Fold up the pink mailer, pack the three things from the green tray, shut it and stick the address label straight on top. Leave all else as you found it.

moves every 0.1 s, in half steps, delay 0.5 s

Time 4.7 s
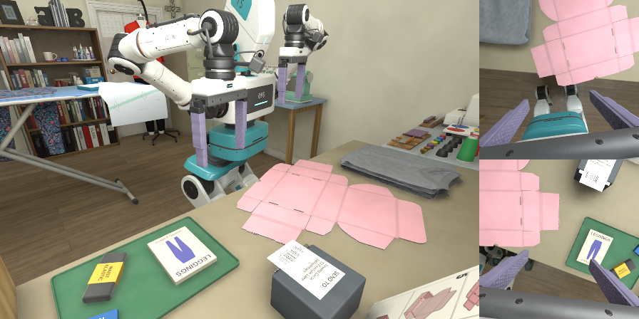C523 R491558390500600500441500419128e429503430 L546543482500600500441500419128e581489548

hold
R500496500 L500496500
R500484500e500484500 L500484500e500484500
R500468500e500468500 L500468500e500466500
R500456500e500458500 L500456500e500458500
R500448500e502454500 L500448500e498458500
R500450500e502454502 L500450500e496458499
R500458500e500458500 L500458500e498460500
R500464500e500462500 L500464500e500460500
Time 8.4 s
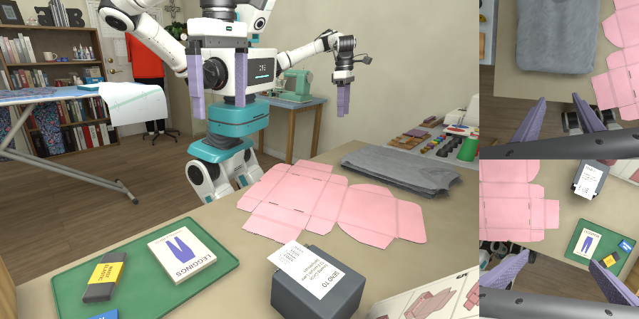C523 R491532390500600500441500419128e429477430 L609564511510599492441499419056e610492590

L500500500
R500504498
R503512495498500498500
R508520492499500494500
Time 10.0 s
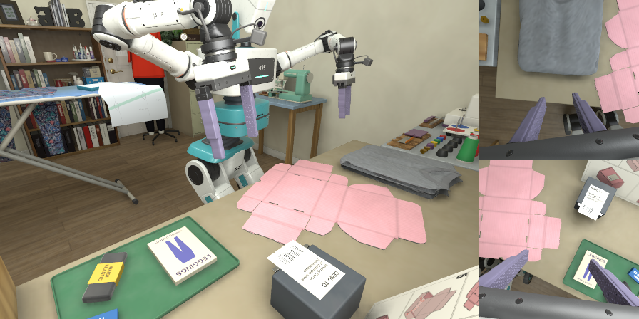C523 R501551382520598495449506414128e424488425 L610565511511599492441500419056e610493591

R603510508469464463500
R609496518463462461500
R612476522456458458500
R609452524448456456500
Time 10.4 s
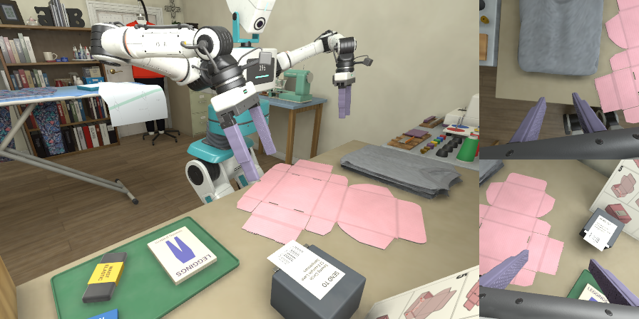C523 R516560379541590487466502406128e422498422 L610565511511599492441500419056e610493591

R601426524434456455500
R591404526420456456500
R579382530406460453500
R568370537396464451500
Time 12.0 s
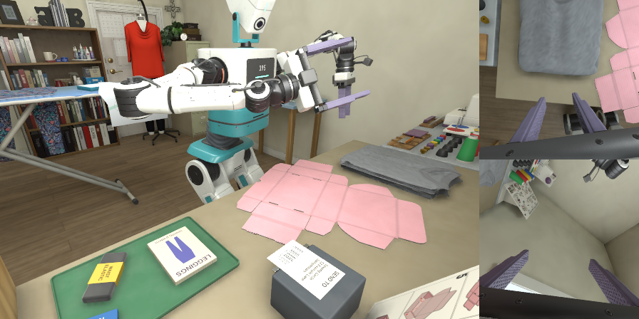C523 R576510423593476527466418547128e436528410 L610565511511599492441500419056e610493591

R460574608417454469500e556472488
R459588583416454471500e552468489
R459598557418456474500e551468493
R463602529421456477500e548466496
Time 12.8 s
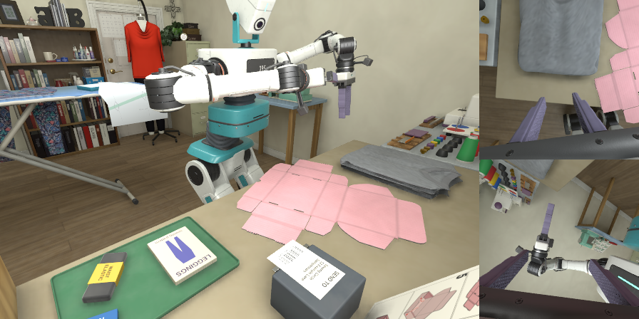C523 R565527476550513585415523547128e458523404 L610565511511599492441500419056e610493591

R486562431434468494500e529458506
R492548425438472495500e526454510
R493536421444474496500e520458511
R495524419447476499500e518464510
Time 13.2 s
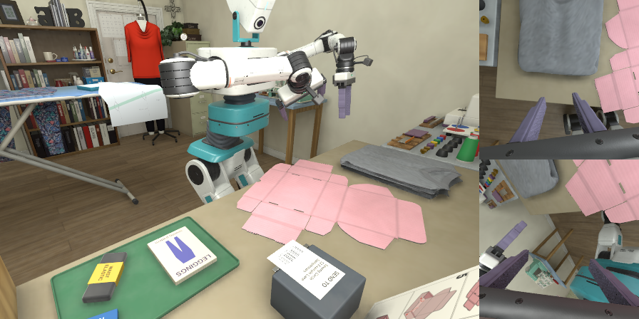C523 R557551477526561575415551488128e467515403 L610565511511599492441500420056e610493591

R499514422451480499500e516466510
R501504429457484501500e514468509
R500498436463488502500e510474508
R500496445469490501500e508476510
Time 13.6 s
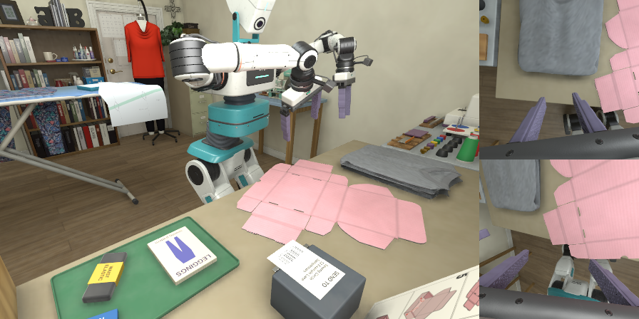C523 R554564462516589543426539446128e473506405 L610565511511599492441500419056e610493591

R500494453473492500500
R502492464479494502500
R501494476485496501500
R501496484492498500500
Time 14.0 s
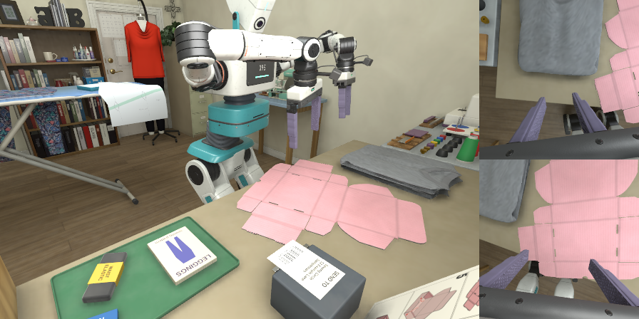C523 R554566445512599512436517425128e476498407 L610565511511599492441500419056e610493591

R499498494496498499500
hold
hold
R500500500
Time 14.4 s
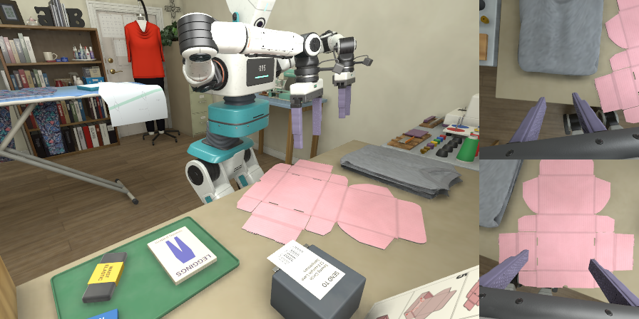C523 R554565435511599494440502420128e478494408 L610565511511599492441500419056e610493591

hold
B500500504
B500500512
B500500523
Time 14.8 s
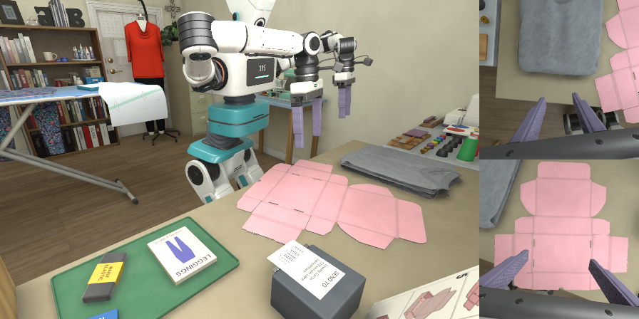C523 R554565434512599492441500419128e478494409 L610565511511599492441500419056e610493591

B500500533
R502500500 B500500542
L500500502 B500500550
R502500502 B500500558
L502500502500498500500 B500500564
B500500569
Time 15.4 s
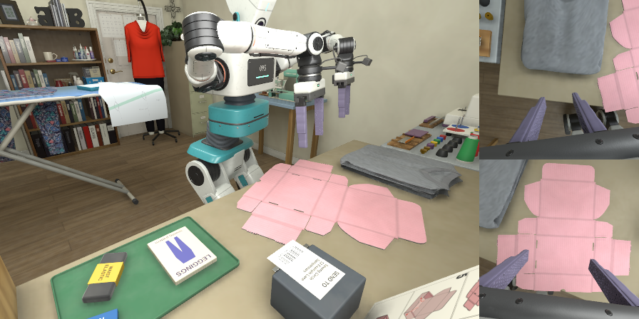C523 R557565436512599492444500417128e482494408 L611565515512599492444500417056e608493595

B500500574
B500500577
B500500578
B500500578
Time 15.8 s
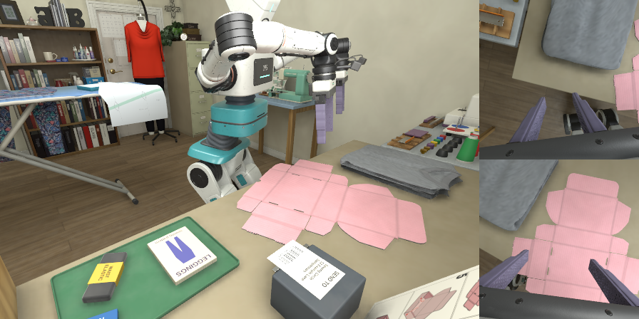C523 R572565447513599494457500410128e502494408 L612565533513599494457500410056e598493612

B500500578
B500500575
B500500571
B500500566
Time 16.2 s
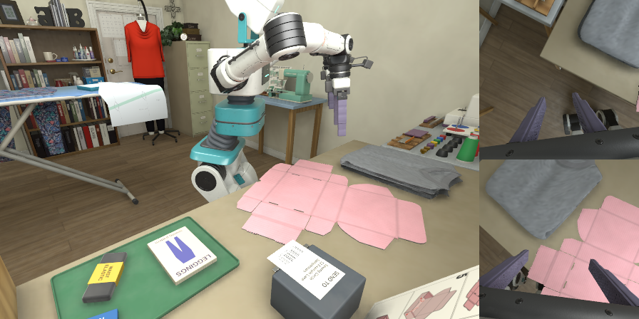C523 R590565467514599497478500402128e531494413 L610565560514599497479500402056e578493634

B500500559
B500500552
R500500498500500500500 B500500544
L500500498 B500500535
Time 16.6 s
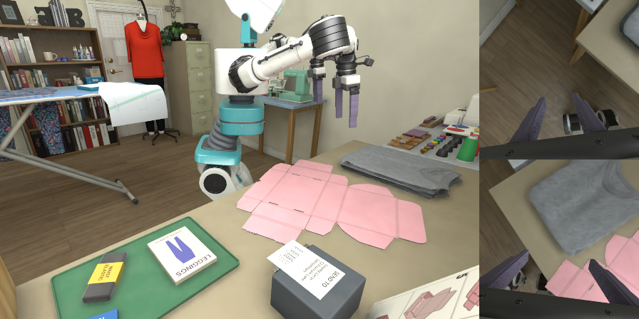C523 R604565492514599500502500400128e559494426 L601565587514599500503500400056e553493651

B500500525
B500500515
R498500498 L500500498500502500500 B499500506
B490500501
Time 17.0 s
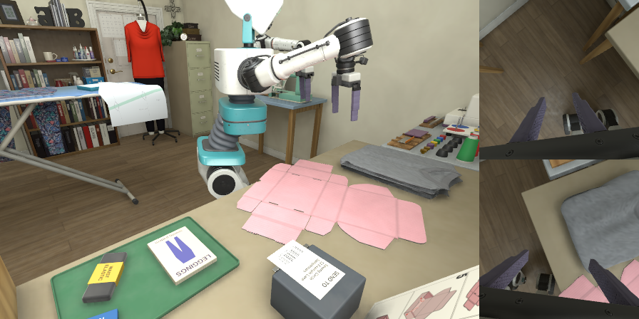C523 R610565514514599503521500402128e578494440 L590565607514599503521500402056e530493660

B475500499
B461500499
R496496499 L496496499 B451500500
B446500500
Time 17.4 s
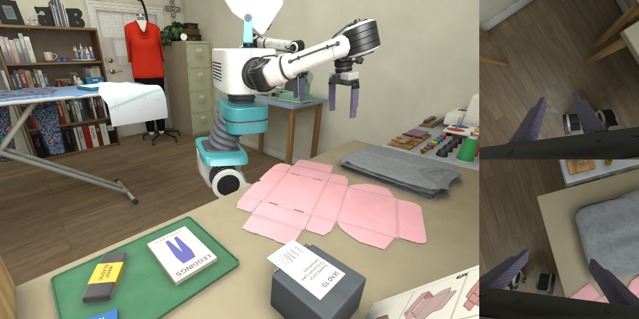C523 R612565523513599504529500404128e586494447 L584565614513599504529500404056e520493663

B448500500
B455500500
B468500500
B484500500
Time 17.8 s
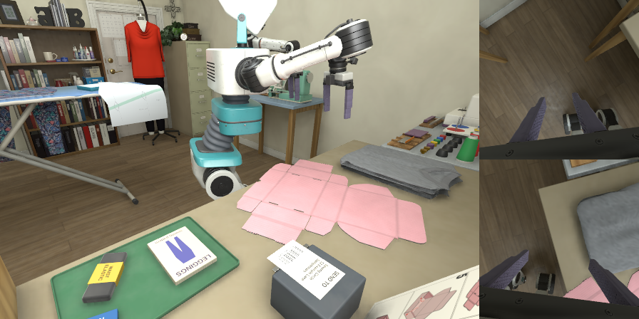C523 R605565521513599504529500404128e577494444 L578565612513599504528500404056e511493660

B497500497
B502500491
B502500483
B500500474
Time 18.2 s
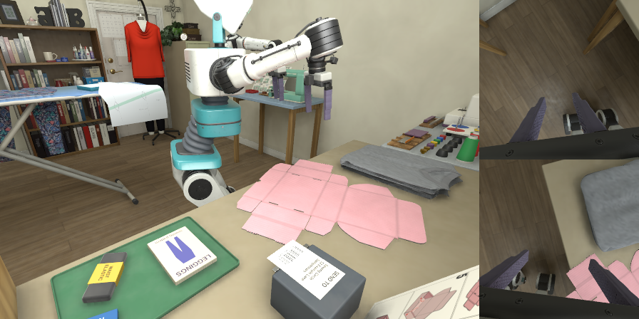C523 R580565514514599504529500404128e555494438 L553564605514599504528500404056e490493653

R498500498 B499500465
L500500498 B499500457
B500500451
L500500498 B500500444
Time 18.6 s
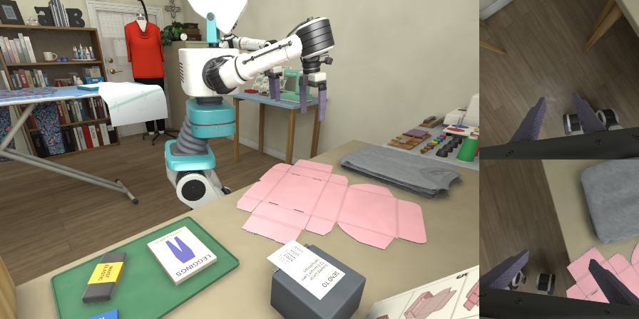C523 R577565512514599504528500404128e550494436 L550565603514599504528500404056e487493652

R500500498 B500500438
B499500432
B499500428
B500500425
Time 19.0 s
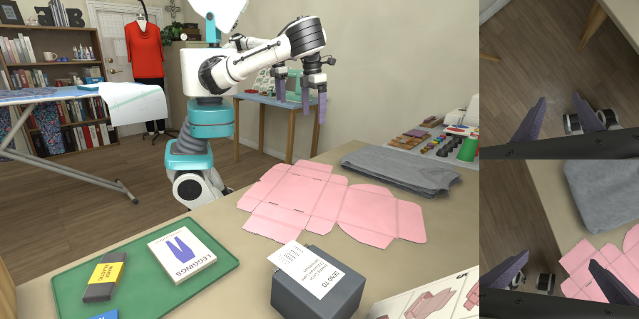C523 R574565499514599503517500402128e540494426 L558565593514599502517500401056e500493648

L500500498 B501500422
R500500500 B500500420
B500500419
B500500420
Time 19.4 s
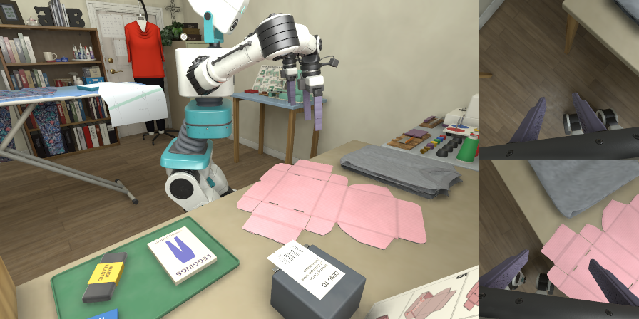C523 R569565481514599500501500400128e520494413 L567565576514599500501500400056e522493638

B500500421
B500500423
B500500425
B500500429
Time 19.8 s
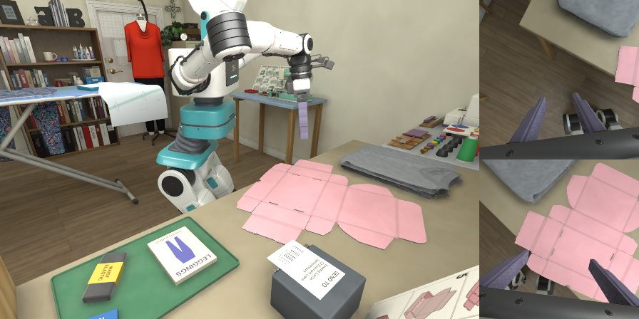C523 R555565456514599497478500402128e491494401 L576565548513599497478500403056e547493619

B500500434
B500500440
L502500502 B500500447
B500500453
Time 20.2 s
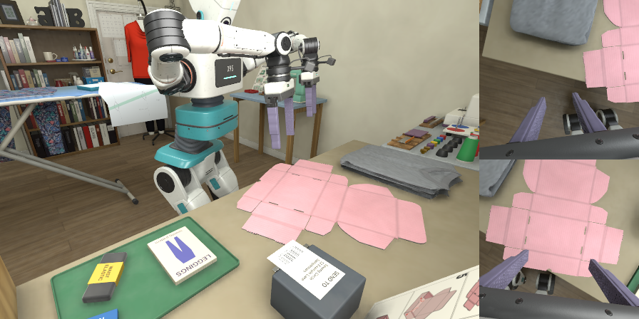C523 R532565432513599494452500412128e460494397 L577565516512599493452500412056e567493595

B500500460
R502500500 B500500468
B500500477
B500500486
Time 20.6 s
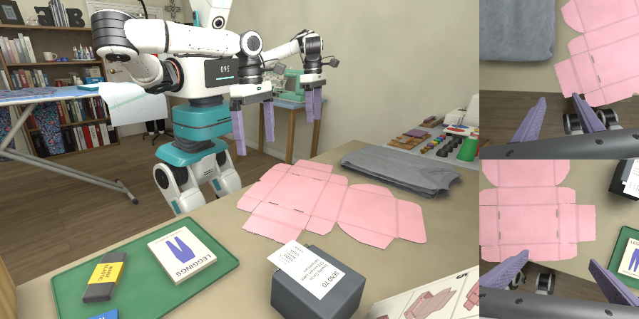C523 R511565419511599491435500424128e433494400 L573565491511599491435500424056e579493571

R502500502 L502500502 B500500494
hold
hold
hold
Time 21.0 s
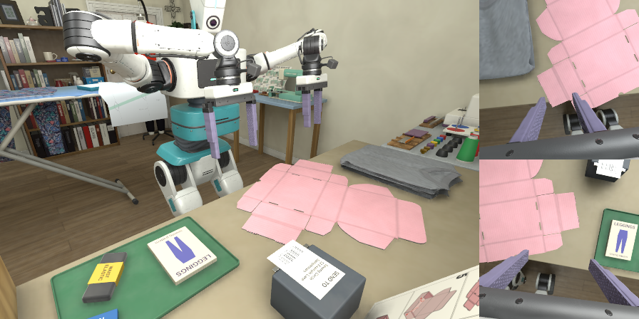C523 R497565413510599490426500433128e417494404 L567565477509599490426500433056e584493556

hold
R523548487501504496460 L469548510496480501500
R547598473502508490460 L440596520491460502500
R556618467504508491460 L432616522489452504500
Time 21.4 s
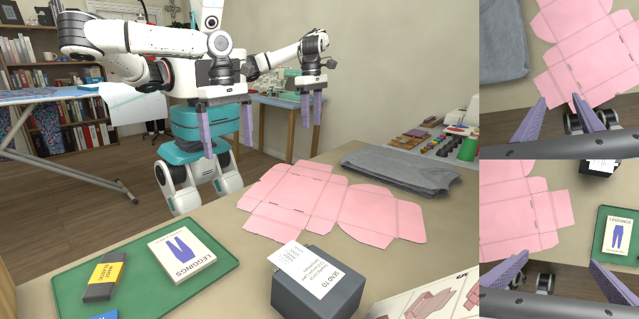C523 R494565413509599489424500435128e415494405 L566565475509599489424500435056e585493553

R554616469502508490500e540550486 L434614520489452504500e505530460
R540620478502506490460e535550489 L448620515493464503500e505540448
R525618487499504494464 L465616509495480503500e505554450
R513580495499502496500 L481578504
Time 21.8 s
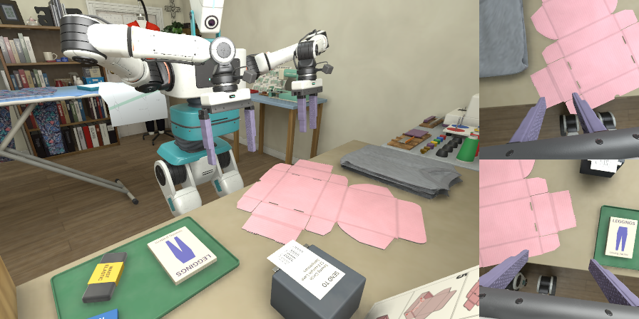C523 R498572411511599490423502436128e416496404 L562572477510599488431498427056e585494553

R504536499 L493532503
R500514500 L500512502
R500512500 L502510500500498500500
R502508500 L502506498
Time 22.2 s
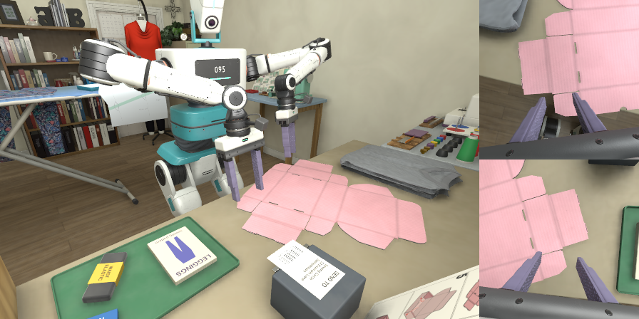C523 R508598405516598492420508441064e425507401 L549598480513598485456492411056e586502544

R500504500
L500500500
hold
L500500498
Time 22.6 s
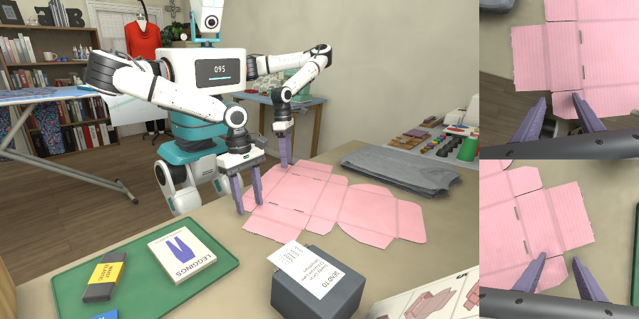C523 R509606405517598491420509441056e428512401 L548606481512598485458491410056e587508540

R505502507 L496500491
R507502514 L491502484
R511502517 L492502482500502500500
R506502518 L495500485
R493502523 L502500492500508500500
R477502532 L508500493500516502500
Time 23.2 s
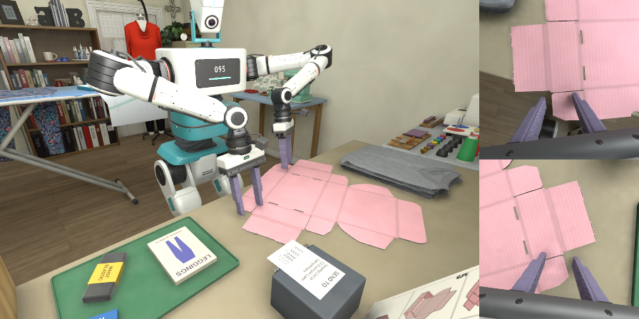C523 R509607405517598491420508441057e428513400 L548607480512598485458491410056e587509539

R466502544 L514500491498522502500
R461502549 L517500489498526500500
R460502551 L516500485498528500500
R464502552 L516500485498526502500
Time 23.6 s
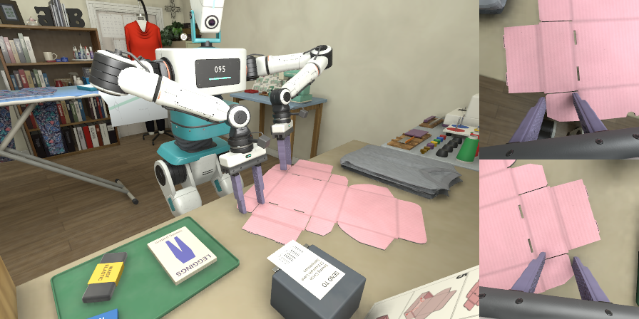C523 R510607408517598490420508441058e430512401 L547607477512598485457492410057e586509536

R471502547 L518500482498524502500
R477502540 L518500482496522499500
R483500521 L519500488
R487494505502500498460 L515496497496506499540
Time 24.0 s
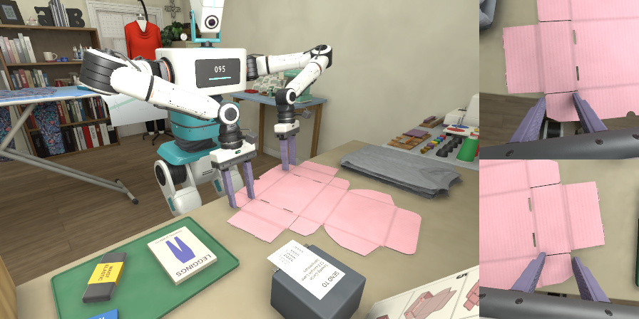C523 R502607415517598489420508441058e425512400 L550607476509598484442492419058e587509539

R494474519489498494460e500482502 L510472490500504498540e496482501
R505460544476496489460 L503452470502504498540e488468479
R517478571472496490500 L496464442502504498540e483476449
R525504591474496490460 L491488420505504497500
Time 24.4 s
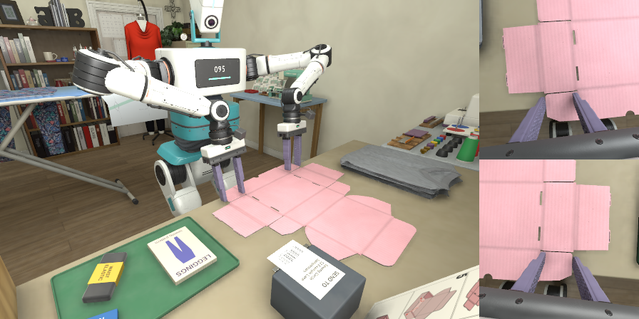C523 R495607423517598490420508440057e421512400 L553606474506598483430492429057e587508542

R527516600476496489468 L489502412505504497500
R526514596478496489500 L487502411504504499500
R517508561485496493500 L488500413504504499500
L488504413502504498500
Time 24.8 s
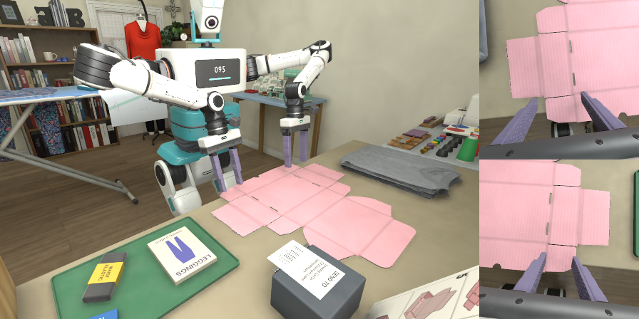C523 R495601430523595479421505438042e422509401 L555600470507598483428493431097e587504541

R498502500 L488520424501504496500
L492536443500502498500
L499534469
L500524490
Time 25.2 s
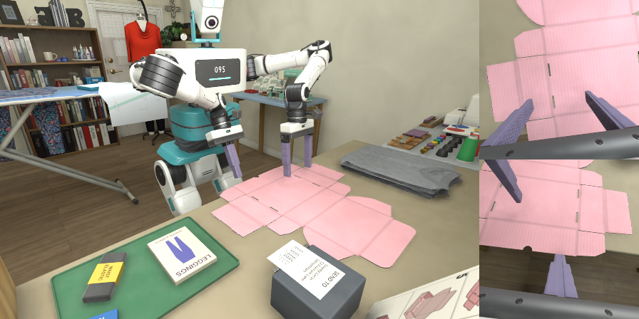C523 R500604451531588464424500435000e455515408 L552599450508599488426497433110e580505523

L500524500
L500528500
L500530500500502500500
hold
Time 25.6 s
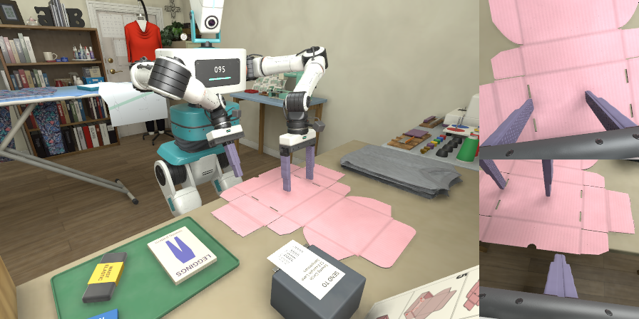C523 R501604451531587463424499435000e459516410 L550605436508599490424500435110e572510508

hold
hold
hold
hold
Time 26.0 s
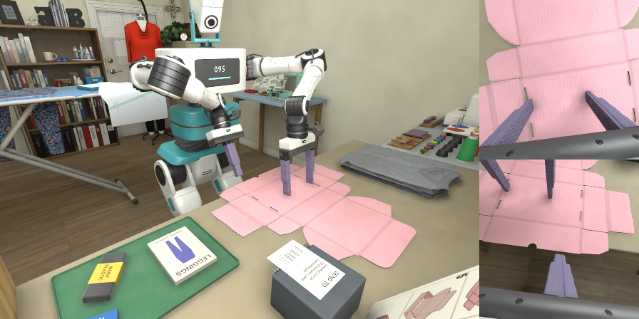C523 R500604452531587463424499435000e459516410 L550606435509599489424500435110e571513507

R503500497
R503500495 L500530500
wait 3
R503528495
R506548489500498500500
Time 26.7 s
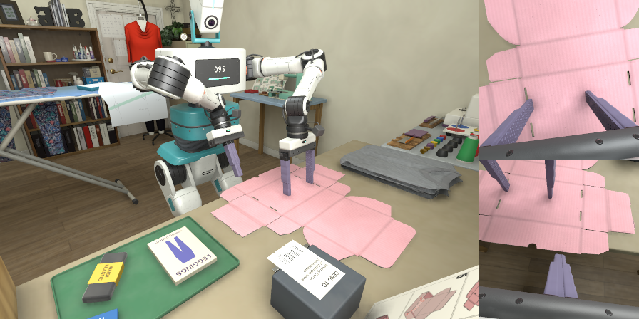C523 R500604451531587463424499435000e459516410 L550607435509599490424500435110e571513507

R512538482
R517514479
R514492485
R510474490500500498500 L498530500
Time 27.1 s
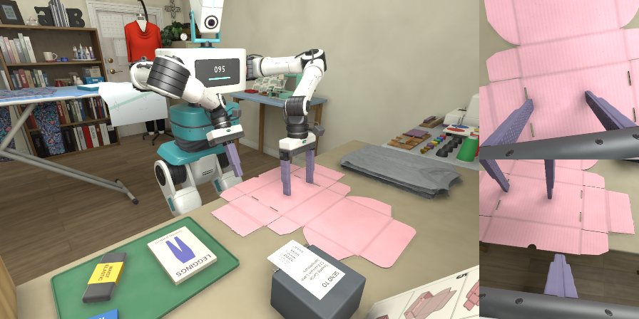C523 R501604451531587463424500435000e459516410 L550607435509599490424500435110e571513507

R510464490
R513460487
R519458480
R524458473500500498500
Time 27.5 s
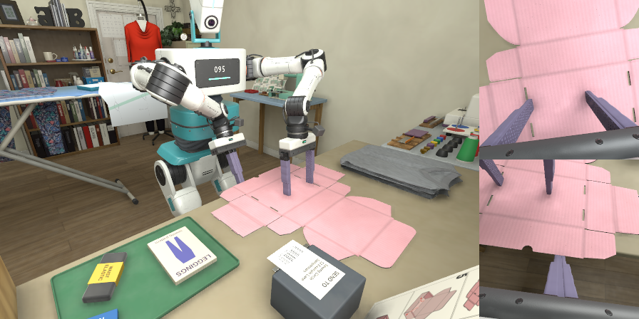C523 R503611448531588463425499434000e458520409 L550606435509599489424500435110e571513507

R531464462504498499500
R535470452510496502500
R534474448516496503500
R532478446518496502500
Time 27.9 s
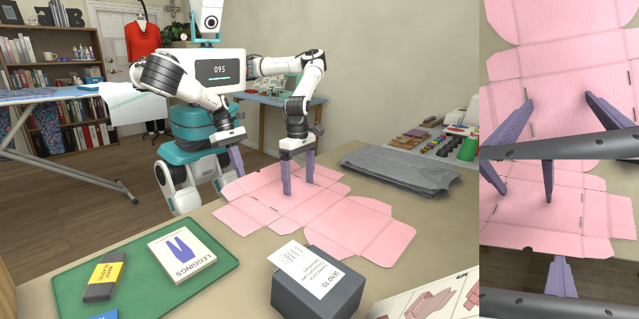C523 R504603447531588464425500434000e455515408 L550607435509599489424500435110e571513506

R533486442520496502500
R535498442520496502500
R534508446516496500500
R533514450513498499500
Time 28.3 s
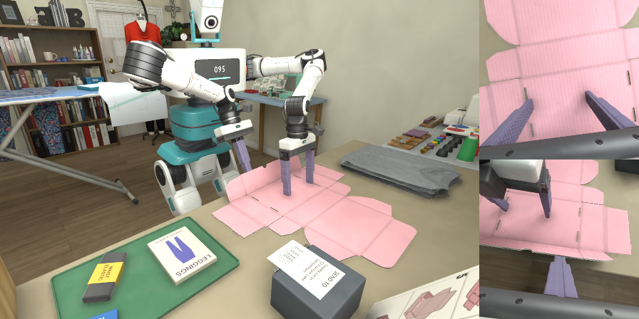C523 R509596440531590470426503433000e447508405 L550606435509599489425500434110e571513506

R527524461e502512498
R523528468e510510500
R518524475
R497502503502500500500 L503504497500500500500
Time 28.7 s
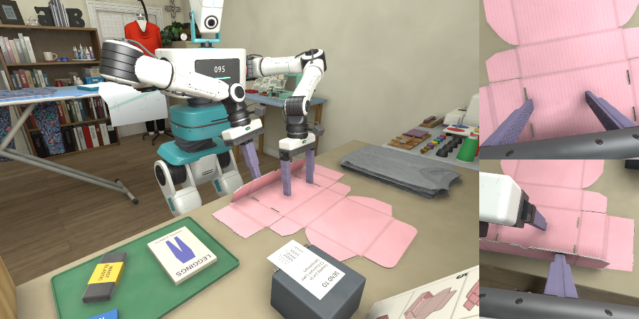C523 R516595429529595485428511431000e436508402 L550606435510599489425500434110e571513506

hold
L502504498
hold
hold
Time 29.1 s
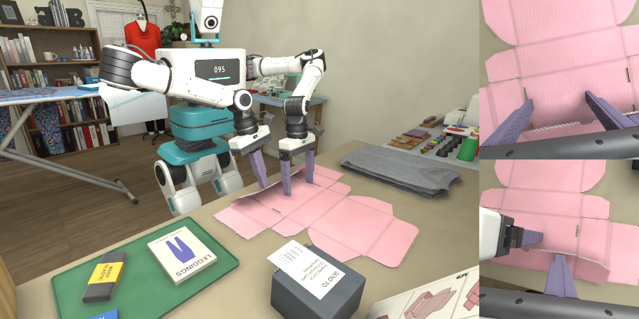C523 R520598423529595489429514431000e435510402 L550606434510599489425500434110e571513506

R495504493500494502500 L502516502502496500500
R492504482500490502500 L502526502502490502500
R496514471500494502500 L502528502
R503526470
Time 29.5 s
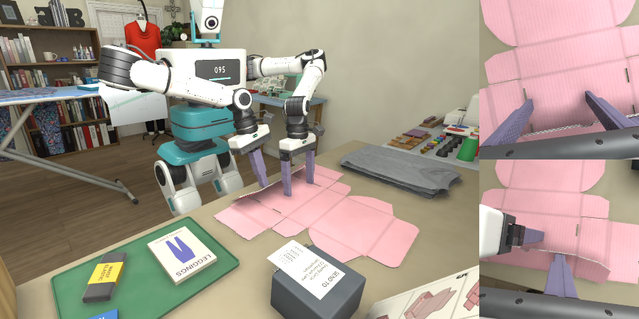C523 R520597423529595490429515432000e434510402 L550606434510599489425500434110e571513506

R504530472
R501528478
R487508495 L499528506
R470484514
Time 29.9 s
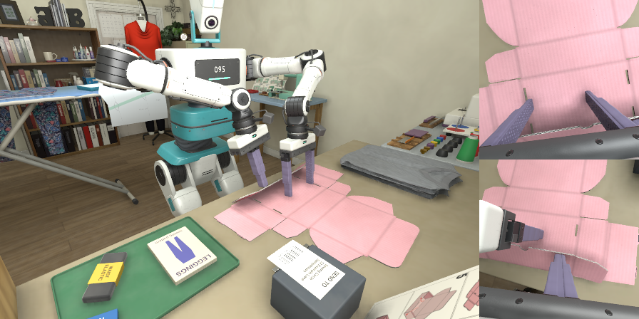C523 R519597422530595491432514429000e433510401 L550606434510599489427500432110e570513506

R454478541
R450482561
R453494555e484486500
R460504540e484492499
